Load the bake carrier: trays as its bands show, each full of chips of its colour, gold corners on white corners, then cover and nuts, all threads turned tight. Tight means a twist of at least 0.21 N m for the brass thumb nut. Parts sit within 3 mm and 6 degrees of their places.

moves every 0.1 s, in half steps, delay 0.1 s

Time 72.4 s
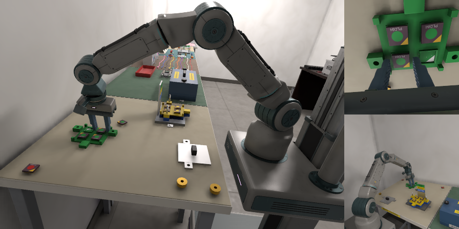C525 R446600408502597524400500507032e525506390

R500496500
R500482500
R503470505498502501506
R520464528490520503500e519476516
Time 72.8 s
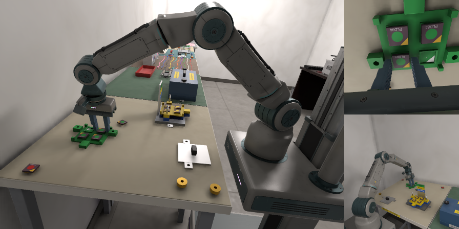C525 R446598407502597524400500507032e526505391

R539470554483542505500
R555486574475560507500
R558504578472566510500
R549518568476556511500
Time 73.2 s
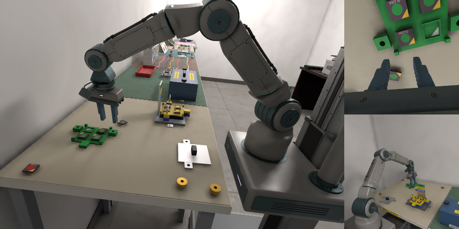C525 R454594419503599510407499537038e532498400

R533524547484540509500
R516516523493522504500
R506508509
hold
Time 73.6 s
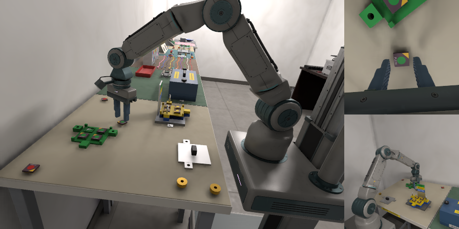C525 R460597427500600499419500559038e534496404

hold
hold
R499512498500498500500
R499524498
R499526498
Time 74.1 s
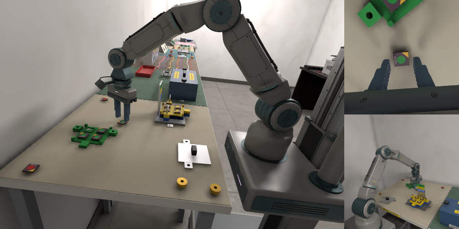C525 R460598427500600500419500558038e533496404

R500516500500500500485
hold
hold
hold
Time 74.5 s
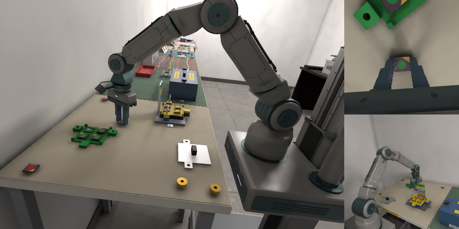C525 R460601427500600500419500558027e532497405

R500500500500500500495
R500486500
R497470497500504500500
R477460483500528500500
R454462467500554500500
R431472450500576500500
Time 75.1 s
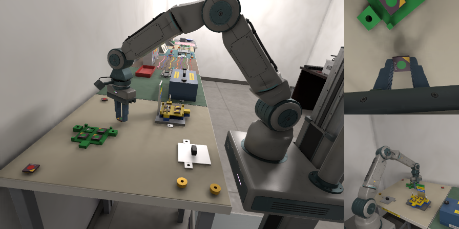C525 R459596426499600499423500563027e533496404

R423482444500586500500
R421498445500592500500e450562453
R423510446500588500500e449568458
R438518455500572500500e458562468
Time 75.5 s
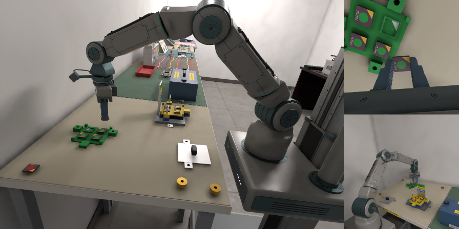C525 R442593414500600500476500597027e522509393

R456520468501550502500
R477516483499526502500
hold
hold
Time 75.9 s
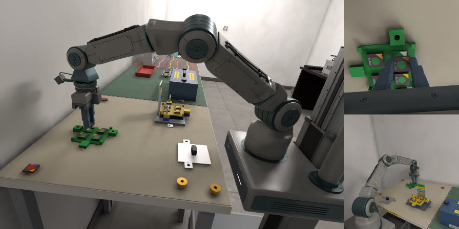C525 R435596407500600500506500600027e519515391

R501498502500500500500
hold
hold
R501512502
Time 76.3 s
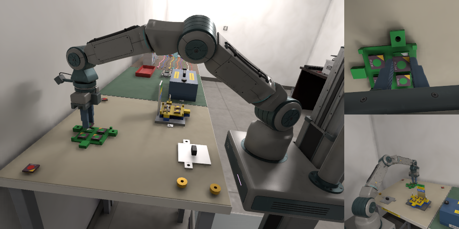C525 R435596407499600499507501600027e518515391

R500522500
R500524500
R502516499500500500510
R502508499500500500505
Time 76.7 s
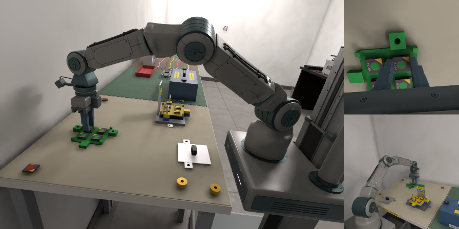C525 R435600408499600500507500600037e518516391

R500502500
R498484501
R499468498501506502506
R504464482500534500500
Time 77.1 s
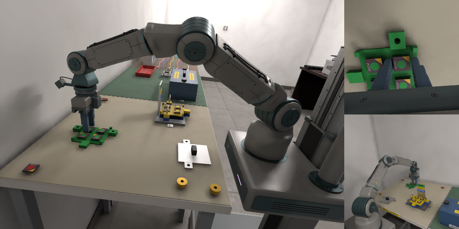C525 R435599408499600500507500600033e518516391

R508472467500566500500
R508482454500590500500
R509490450500600500500
R509496448500604500500e511510447
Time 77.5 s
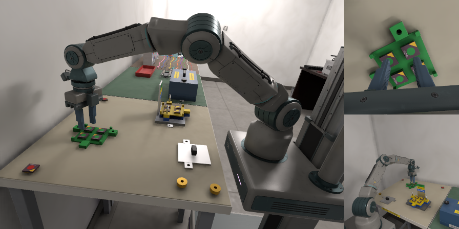C525 R437593400499600500558500581038e521514384

R509504450500606500500e509514448
R509510450500606500500e507518450
R508512454498602501500e506516455
R506516461498584501500
